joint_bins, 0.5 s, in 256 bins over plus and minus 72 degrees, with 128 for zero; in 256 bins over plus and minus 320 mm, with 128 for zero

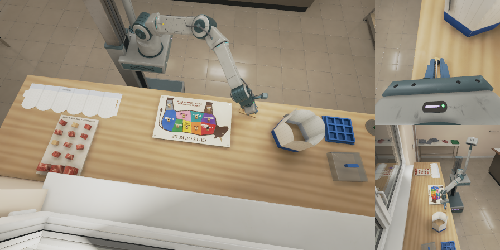R joints 15 66 -47 61 -95 -60 -84, 733 -368 926, 60 9 -80, 14 -99 -1, 11. Torso joints 517. Base. Camera 411 -833 1827, -4 34 -94, 99 13 0

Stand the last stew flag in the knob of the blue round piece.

126 116 123 147 128 123 118 1 128 128 128 128
